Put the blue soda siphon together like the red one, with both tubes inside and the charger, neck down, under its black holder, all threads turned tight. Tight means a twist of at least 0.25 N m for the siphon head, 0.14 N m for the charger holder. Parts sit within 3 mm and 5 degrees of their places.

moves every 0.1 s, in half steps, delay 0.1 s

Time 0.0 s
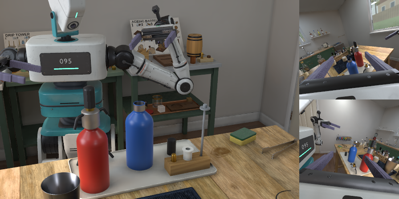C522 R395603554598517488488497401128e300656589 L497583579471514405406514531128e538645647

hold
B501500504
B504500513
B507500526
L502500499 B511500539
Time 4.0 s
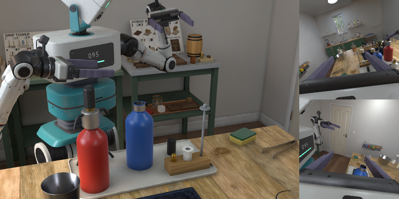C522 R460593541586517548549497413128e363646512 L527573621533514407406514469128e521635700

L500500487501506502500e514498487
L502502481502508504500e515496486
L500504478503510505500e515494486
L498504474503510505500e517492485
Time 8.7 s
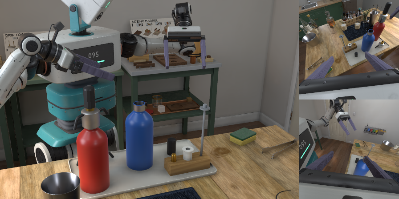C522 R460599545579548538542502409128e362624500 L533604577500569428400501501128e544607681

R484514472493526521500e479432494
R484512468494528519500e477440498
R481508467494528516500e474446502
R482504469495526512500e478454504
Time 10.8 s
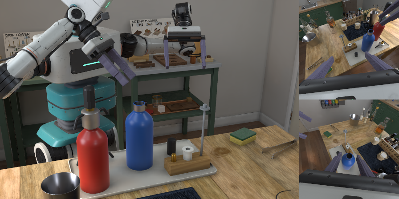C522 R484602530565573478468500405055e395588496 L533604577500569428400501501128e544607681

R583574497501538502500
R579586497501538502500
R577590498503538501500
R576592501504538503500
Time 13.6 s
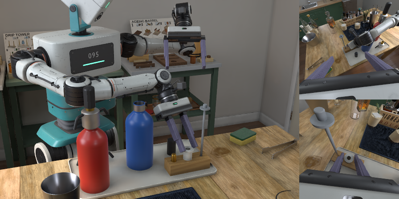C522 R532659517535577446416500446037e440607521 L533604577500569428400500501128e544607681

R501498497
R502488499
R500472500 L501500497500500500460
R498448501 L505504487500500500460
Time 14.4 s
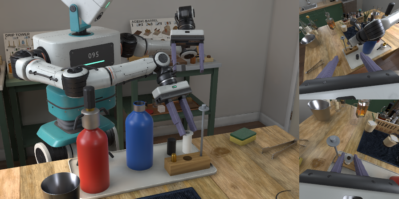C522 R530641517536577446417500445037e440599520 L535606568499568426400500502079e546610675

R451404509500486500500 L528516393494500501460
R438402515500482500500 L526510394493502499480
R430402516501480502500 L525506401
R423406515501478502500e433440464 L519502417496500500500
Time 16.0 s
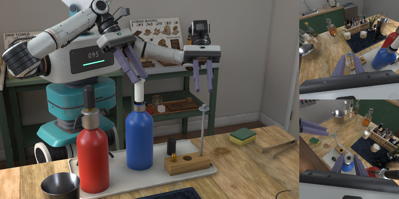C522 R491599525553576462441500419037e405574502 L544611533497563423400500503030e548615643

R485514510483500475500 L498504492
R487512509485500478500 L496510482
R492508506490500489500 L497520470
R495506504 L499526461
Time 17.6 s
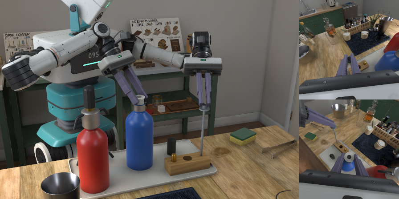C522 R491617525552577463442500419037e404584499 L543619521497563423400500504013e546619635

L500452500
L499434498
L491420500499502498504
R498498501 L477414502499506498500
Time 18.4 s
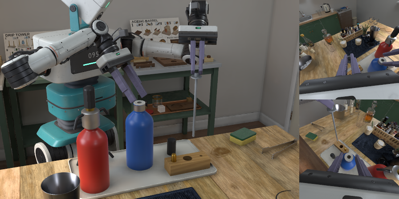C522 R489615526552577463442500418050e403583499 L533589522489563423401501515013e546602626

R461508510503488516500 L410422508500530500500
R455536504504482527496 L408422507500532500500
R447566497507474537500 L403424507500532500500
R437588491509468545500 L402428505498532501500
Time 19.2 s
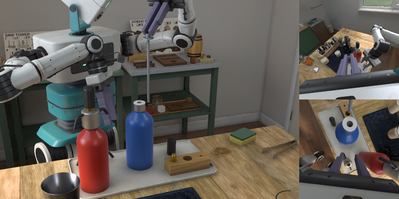C522 R463639526518598487481491402046e392593495 L494559525457563436417501556013e534580609

R434570497515474526500e461530497 L474496502499508503500
R453554499511480519500 L489504501498504501500
R471536501506488513500 L498506501500502500500
R488522499503496505500
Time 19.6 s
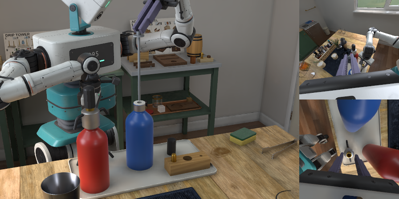C522 R450653526501600500500500400046e383600494 L489559525453563438420501560013e532579607

R497510499
R500504500500500500500
hold
hold
R500508500 L500504500
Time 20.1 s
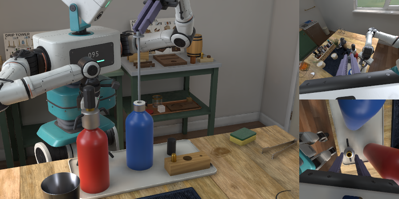C522 R449656526500600500501500400046e382601494 L489559525453563438420500561013e532579606

R500518500 L500508500500498500500
R500526500 L499520498e503520496
R500530500 L499534498
R500526500 L500556500
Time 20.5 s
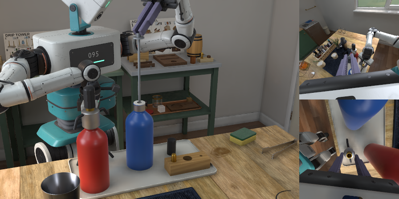C522 R449659526500600500501500400046e382603494 L489561525454563438420500560013e533581606

R500516500499500498476 L503574501
R500508500 L501588502
L498594501
L500596500
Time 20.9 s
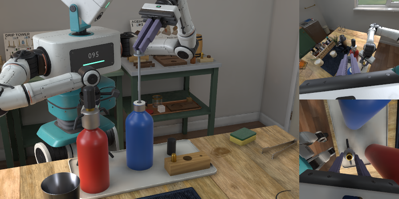C522 R449663526501600500501500400046e381605494 L489576525454563437420500560013e537594609

L500596500
L500596500
R500498500498500501495 L501594502
R500488500 L499584503e500560522
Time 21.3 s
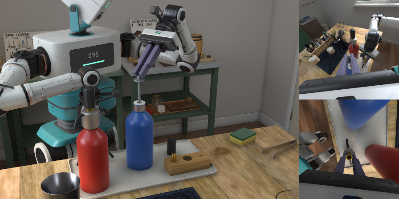C522 R449663526501600500501500400025e381605494 L489597525454563437420500560013e540609615

R503472501500498500500 L501568502
R507448501500490500500 L500546500
R512428501500478500500 L500528500502500499514
R519416502500454500500e523438502 L500514500
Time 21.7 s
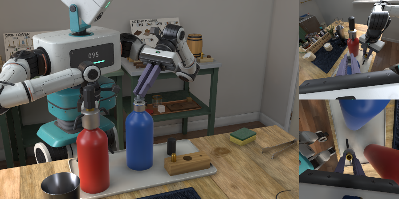C522 R450657526500600500504500400025e383603494 L488612525453563438420500560013e540620619

R527410500500432500500e525416506
R537408502500414500500e534420510
R541410502500402500500e537422516
R543412501500398500500e536420523
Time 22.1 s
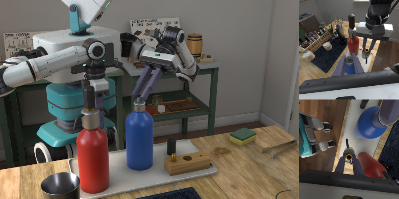C522 R455638526500600500550500413025e389587495 L488614525454563438420500560027e540621620

R544410503500396500500e532418529 L501498502
R544410503499396498500e535422534 L506490508
R544410503499396498500e535426539 L513484518
R544412503499396498500e535430543 L520484532
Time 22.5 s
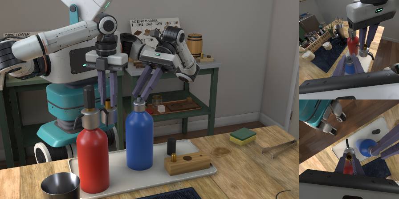C522 R465618527500600500596500473025e397570501 L489613526454563438420500560027e540620620

R546414502500396500500e534428552 L526492540498498501500
R547422501500396500500e539434557 L523520538498496501500
R551432500499396498500e543452552 L517552530499494503540
R554454496499400498500e553480541 L511584522499492503540
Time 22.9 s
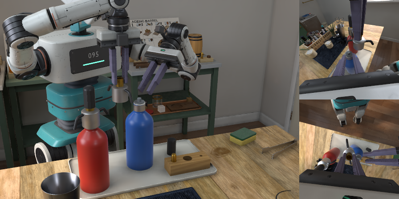C522 R475600527499600501587500549025e405555512 L494613533455563436419501558027e543622628

R555478495499408498500e559504529 L509600518496490502540
R549502496497424499500 L507592514498492501540
R538514497497444499500 L506570508498494501540
R521518497499468498500 L502544499500498500540
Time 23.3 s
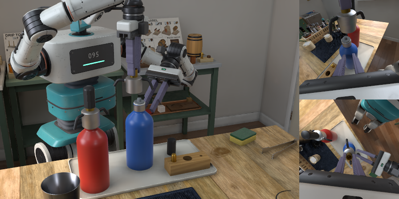C522 R486594527499600501537500593025e417554519 L496632537458561433415500553027e541634642

R508516498502486499500 L497524495500500500540
R501508497500496500500 L497510495500500500540
L497504499500500500540
R501498502 L498500501500500500540
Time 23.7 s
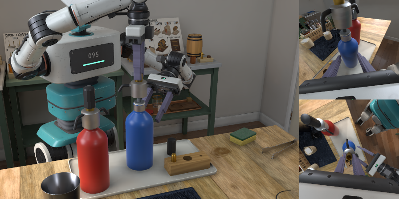C522 R489597526500600500522500598025e419556519 L496639537459560432415500552067e540637645

L500498500500500500540
L500498500500500500532
L500500500
hold
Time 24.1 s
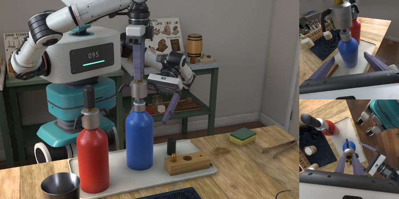C522 R489597526500600500522500597025e420556519 L496639537459560432415500552124e540637645

hold
R491506504491500487500 L497504495
R483514511482500473500 L492512488503500501500
R478516513478500469500 L482518477
R478518515481500471500 L481526469
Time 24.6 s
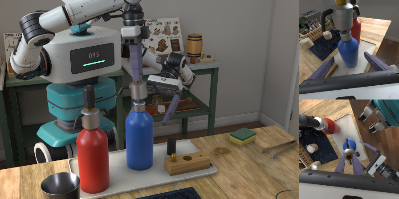C522 R488599527510599493523505597025e412555515 L495640536458561432415500552124e539638644

R484520512485500478500e445496483 L481532465
R489520510488500486500e464496491 L479532466
R497514504495500494500e485500496 L481526469
R504508498 L485522474
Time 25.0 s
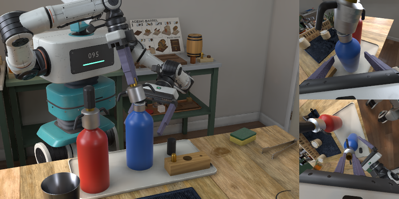C522 R484603530527594480524513596025e399555511 L491646528458561433415499552124e537641638

R508502494 L491516482
R508502494501500502500 L495510489
R508500494505500506500
R510498493511500513500 L499500498500498500460
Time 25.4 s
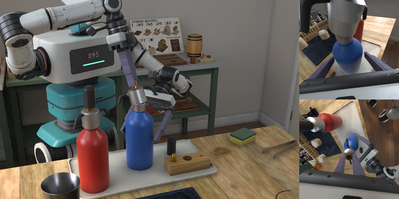C522 R485605529527594481524513596025e400555511 L488650524458561433415499552124e535643634

R512500492512500516500 L500500500
R512500492511500517500
R510502493511500517500
R511502495513500518500
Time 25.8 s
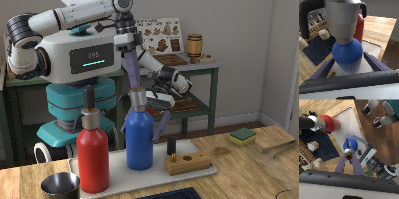C522 R488605527515598489523507597025e408557512 L488650524459561432414499551107e534643634

R509504496513500518500
R506504499510500515500
R503504501506500508500
R502504499
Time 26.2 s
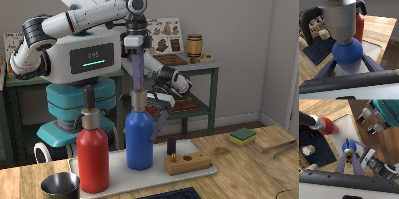C522 R489606526502600499523501597025e417559515 L488650524459561432414500551095e535643634

R499506498
R497506499
hold
hold
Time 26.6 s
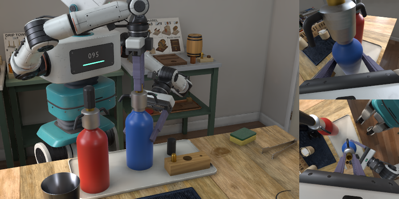C522 R489607526501600500523500597025e417560515 L488650524459561432414500551095e535643634

R499502498501550502500
R499502498500600500500e495482509
R500502500500618500500
R500502500502618499500e495478513
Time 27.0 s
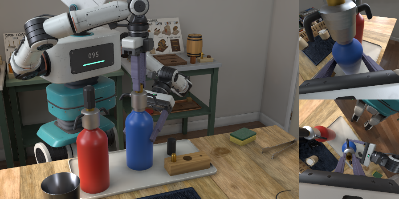C522 R489607526501600500556500583025e417558516 L488650524459561432414500551095e535643634

R500502500502618499500
R500502500502618499500
R500502500502618499500e496478515
R502502499500618500500
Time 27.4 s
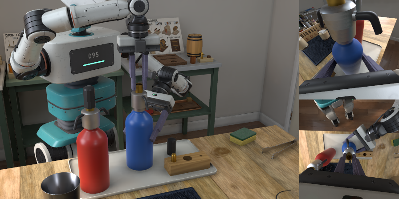C522 R489607526500600499600500508025e416554519 L488650524459561432414500552095e535643634

R502502499500618500500
R500502500499620498500e495478518
R500502500499620498500
R502502499500618500500e498476523
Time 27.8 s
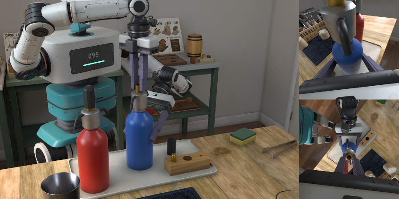C522 R489607526500600500568500427025e415549523 L488650524459561432414499552095e535643634

R502502499500618500500
R502502499499618498500
R500502500499618498500
R502502499500618500500e500478531
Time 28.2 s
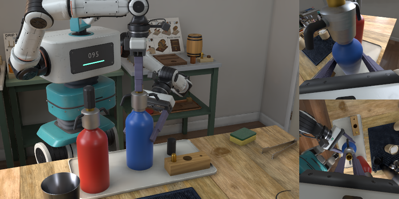C522 R489607526499600500486500401025e414544528 L488650524459561432414499552095e534643634

R502502499500618500500e502484523
R502502499500620500500e501494511
R501502497500620500500e499500503
R501502497500618500500e499502498
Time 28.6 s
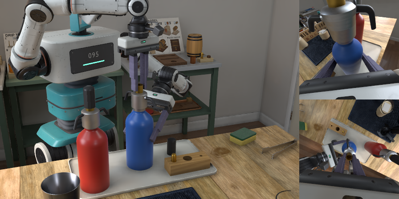C522 R489607526500600501414500449025e415541532 L488650524459561432414499552095e535643634

R502502499500618500500e497502495
R499502498500618500500e499500498
R499502498500618500500e498498501
R499502498500620500500
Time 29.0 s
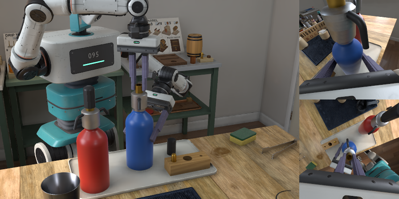C522 R489607526500600501407500536025e414541532 L488650524459561432414499552095e535643634

R500502500500620500500
R500504500500610500511
R500502500500572500500
R499502498500524500500
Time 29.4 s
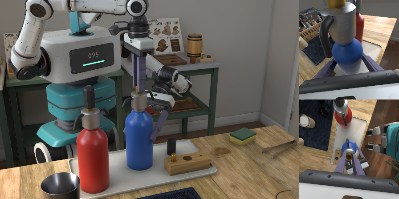C522 R489607526501600500468500595025e415538537 L488650524459561432414500551095e535643634

R499502498500458500500
R500502500500406500500e497524457
R501500502500386500500
R500498500500382500500
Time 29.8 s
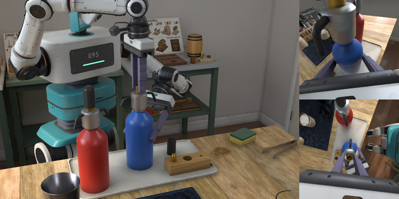C522 R489608526500600500447500585036e414540534 L488650524459561432414500551095e535643634

R500498500500382500500
R500500500500382500500
R500500500500382500500
R500500500500380500500e503514483
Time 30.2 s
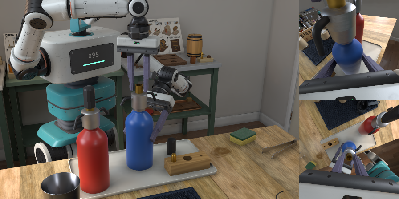C522 R489607526500600501401500512036e414546526 L488650524459561432414500552095e535643634

R500500500500380500500
R500500500500382500500
R500502500500382500500
R500502500500382500500e502518486
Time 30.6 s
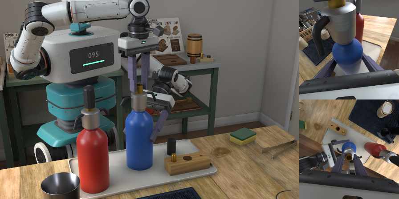C522 R489607526499600500429500430036e415550522 L488650524459561432414500552095e534643634

R500500500500382500500
R500500500500382500500
R500500500500382500500
R500500500500382500500
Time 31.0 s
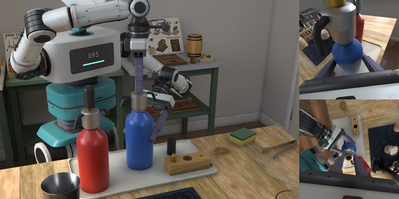C522 R489608526500600500510500401036e416554518 L488650524459561432414500552095e535643634

R500500500500382500500e504516489
R500500500500380500500
R501500502500380500500
R500502500500382500500
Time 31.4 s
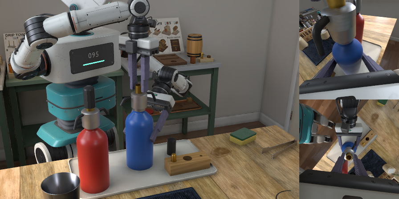C522 R489607526500600500584500446036e417559516 L488650524459561432414500552095e534643634

R500500500500382500500e504514494
R500500500500382500500e504506498
R500500500500382500500e501498502
R500500500500382500500e499496503
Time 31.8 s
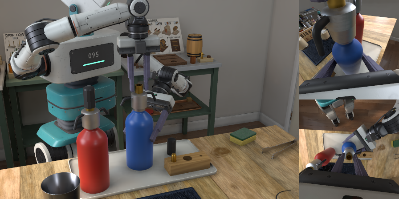C522 R489608526501600500595499532036e418562514 L488650524459561432414500552095e535643634

R500500500498382501500
R500500500498388501486
R501500502500426500500
R500500500500470500500
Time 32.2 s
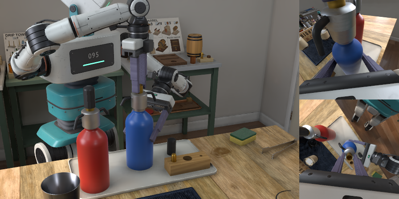C522 R489608526500600500536500593036e419563514 L488650524459561432414500552095e535643634

R500500500500492500500
hold
hold
R499500498500500500495
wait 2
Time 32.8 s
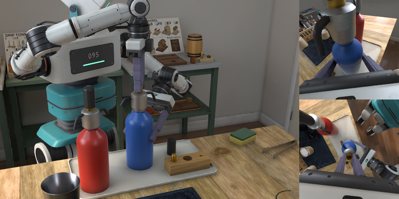C522 R489608526500600500522500597025e419564513 L488650524459561432414500551095e535643634

R500500500500550500500e495486504
R500500500500600500500
R500500500500618500500
R500500500500618500500
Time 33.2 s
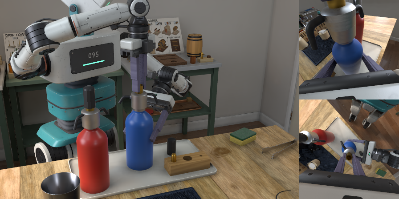C522 R489608526500600500565500576025e418562514 L488650524459561432414500552095e534643634

R500500500500618500500e495478512
R500500500500618500500
R500500500500618500500
R500500500500620500500
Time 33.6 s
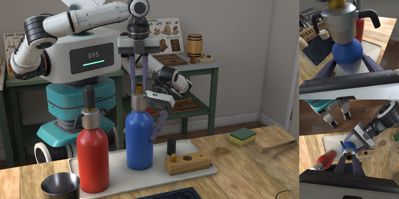C522 R489608526500600500600500497025e417558516 L488650524459561432414500552095e535643634

R500500500500620500500e494476516
R500500500500618500500
R502500499500618500500
R502500499500618500500
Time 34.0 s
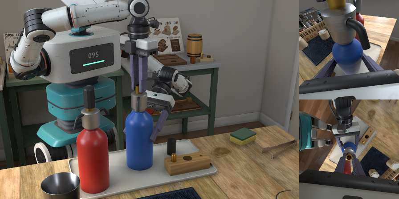C522 R489608526500600500560500420025e416553519 L488650524459561432414499552095e535643634

R500500500500620500500e494474521
R500500500498620501500
R500500500498618501500
R502500499498618501500
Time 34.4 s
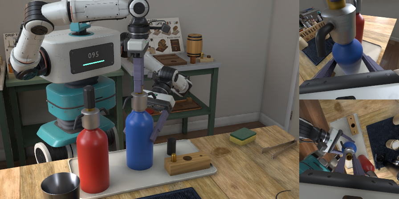C522 R489608526499600500475500403025e415549523 L488650524459561432414499551095e535643634

R500500500500618500500e497476526
R500500500500618500500
R500500500498618501500
R502500499498620501500
